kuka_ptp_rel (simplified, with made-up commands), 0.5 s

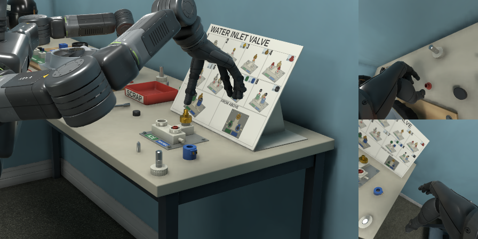R joints 118 53 -84 102 -91 76 -151, 532 -203 202, 0 0 -100, 92 38 0, 96, tips 15 -12 123, 21 106 124, 4 106 125, -13 107 122, -28 104 102. L joints 116 85 -106 78 54 -79 51, 425 711 47, -20 11 -97, -50 -87 0, 16, tips 15 -25 124, 15 -70 125, 7 -43 74, -10 -40 66, -21 -39 60. Torso joints 197. Camera 261 -1452 564, 15 94 -31, 99 -16 1

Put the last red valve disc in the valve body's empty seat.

L: PTP_REL {A1 -3.14, A2 0.17, A3 -1.12, A4 0.39, A5 -0.06, A6 3.26, A7 2.78}
